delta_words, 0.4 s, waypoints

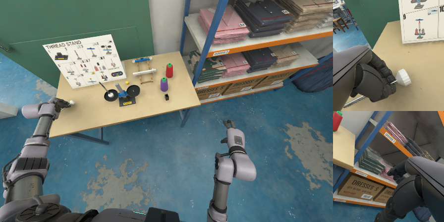R 326 620 140, 13 90 41, 19 -43 89, 96, tips 15 -12 123, 26 105 124, 5 106 125, -11 40 66, -27 38 59. L -698 707 350, 20 96 21, 72 0 -69, 3, tips 15 -38 124, 21 -56 125, 5 -55 125, -12 -41 57, -27 -38 53. Base. Head 9 67. Camera 739, 0 92 40, 100 0 0

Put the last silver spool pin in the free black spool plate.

R left 1t500500501i500500500m500500500r500500499l500500500 L right 35 up 44 away 24 cw 10 tipleft 6 close 3t502485494i499509496m500507497r500499499l500499498 B500500500
